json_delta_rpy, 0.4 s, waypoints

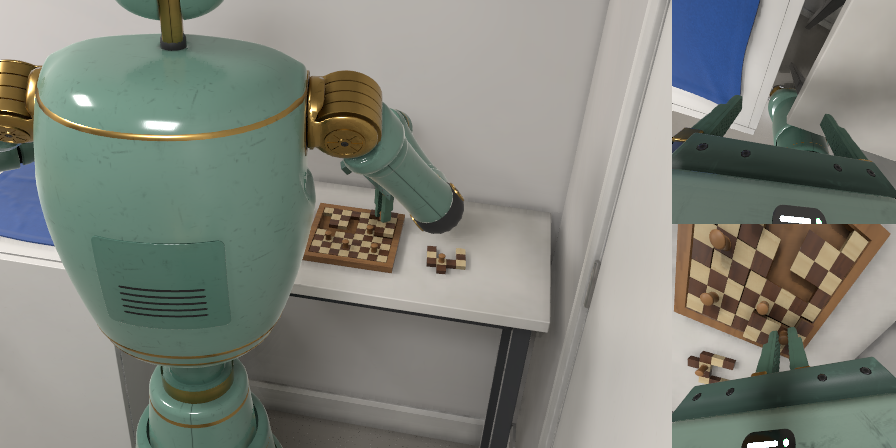R 443 -326 41, 0 0 -100, 86 52 0, 13. L 366 185 73, 0 0 -100, 0 -100 0, 110. Base. Camera -1075 -247 1119, 81 1 -59, 3 -100 3

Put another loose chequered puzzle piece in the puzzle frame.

{"right": {"position": {"x": 0.0, "y": 0.0, "z": -6.0}, "rotation": {"roll": -0.1, "pitch": 0.4, "yaw": -0.5}, "grip": 0.00}, "left": {"position": {"x": -0.3, "y": -0.3, "z": -0.6}}, "base": {"forward": 0.2, "left": 0.6, "turn_left": 0.0}}
